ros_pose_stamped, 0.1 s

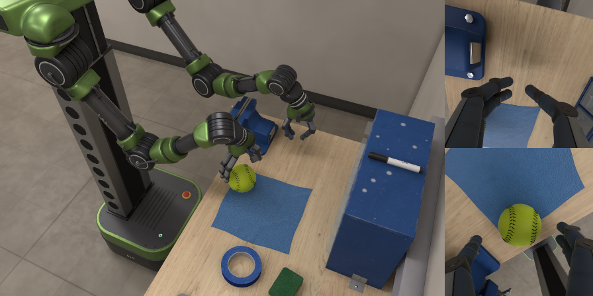R 593 -118 1009, 1 0 -100, -50 -87 0, 123, tips 0 -71 145, 12 69 146, -12 69 146. L 713 85 1013, 0 0 -100, 99 10 0, 20, tips 0 19 145, 12 -18 146, -12 -18 146. Camera 920 -859 2020, -31 58 -75, 90 43 -4
right_pose: {position: {x: 0.5927, y: -0.1176, z: 1.0092}, orientation: {x: -0.966, y: 0.259, z: -0.003, w: 0.001}}
right_gripper: {position: 0.1233}
right_thumb: {thumb_x: 0.0000, thumb_y: -0.0712, thumb_z: 0.1454}
right_index: {index_x: 0.0115, index_y: 0.0692, index_z: 0.1464}
right_middle: {middle_x: -0.0115, middle_y: 0.0692, middle_z: 0.1464}
left_pose: {position: {x: 0.7127, y: 0.0852, z: 1.0131}, orientation: {x: 0.671, y: 0.742, z: 0.000, w: 0.001}}
left_gripper: {position: 0.0197}
left_thumb: {thumb_x: 0.0000, thumb_y: 0.0188, thumb_z: 0.1454}
left_index: {index_x: 0.0115, index_y: -0.0179, index_z: 0.1463}
left_middle: {middle_x: -0.0115, middle_y: -0.0179, middle_z: 0.1463}

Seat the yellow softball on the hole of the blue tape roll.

right_pose: {position: {x: 0.5895, y: -0.1192, z: 0.9588}, orientation: {x: -0.966, y: 0.259, z: -0.003, w: 0.001}}
right_gripper: {position: 0.1001}
right_thumb: {thumb_x: 0.0000, thumb_y: -0.0588, thumb_z: 0.1454}
right_index: {index_x: 0.0115, index_y: 0.0567, index_z: 0.1465}
right_middle: {middle_x: -0.0115, middle_y: 0.0567, middle_z: 0.1465}
left_pose: {position: {x: 0.7127, y: 0.0851, z: 1.0132}, orientation: {x: 0.670, y: 0.743, z: 0.000, w: 0.001}}
left_gripper: {position: 0.0199}
left_thumb: {thumb_x: 0.0000, thumb_y: 0.0191, thumb_z: 0.1455}
left_index: {index_x: 0.0115, index_y: -0.0183, index_z: 0.1464}
left_middle: {middle_x: -0.0115, middle_y: -0.0183, middle_z: 0.1464}
